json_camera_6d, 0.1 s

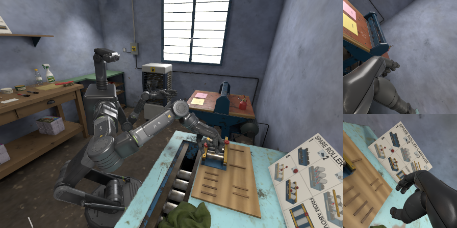R 162 153 679, 16 96 24, 98 -13 -14, 40, tips 15 19 124, 24 74 126, 6 74 125, -10 40 66, -21 40 59. L 8 -170 1307, 86 14 -49, -51 31 -80, 96, tips 15 12 123, 21 -106 124, 4 -106 125, -13 -107 122, -28 -104 102. Base. Camera 651, 3 -91 -42
{"right": {"position": [0.162, 0.153, 0.679], "rotation": [0.101, -0.254, 0.962, 0.982, -0.127, -0.137], "gripper": 0.040, "thumb": [0.015, 0.019, 0.124], "index": [0.024, 0.074, 0.126], "middle": [0.006, 0.074, 0.125], "ring": [-0.010, 0.040, 0.066], "little": [-0.021, 0.040, 0.059]}, "left": {"position": [0.008, -0.170, 1.307], "rotation": [-0.039, -0.940, -0.338, -0.507, 0.311, -0.804], "gripper": 0.096, "thumb": [0.015, 0.012, 0.123], "index": [0.021, -0.106, 0.124], "middle": [0.004, -0.106, 0.125], "ring": [-0.013, -0.107, 0.122], "little": [-0.028, -0.104, 0.102]}, "base": [0.000, 0.000, 0.000]}

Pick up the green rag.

{"right": {"position": [0.160, 0.156, 0.676], "rotation": [0.093, -0.246, 0.965, 0.983, -0.131, -0.128], "gripper": 0.040, "thumb": [0.015, 0.019, 0.124], "index": [0.024, 0.074, 0.126], "middle": [0.006, 0.074, 0.125], "ring": [-0.010, 0.040, 0.066], "little": [-0.021, 0.040, 0.059]}, "left": {"position": [0.008, -0.170, 1.307], "rotation": [-0.040, -0.941, -0.337, -0.507, 0.309, -0.804], "gripper": 0.096, "thumb": [0.015, 0.012, 0.123], "index": [0.021, -0.106, 0.124], "middle": [0.004, -0.106, 0.125], "ring": [-0.013, -0.107, 0.122], "little": [-0.028, -0.104, 0.102]}, "base": [0.000, 0.000, 0.000]}
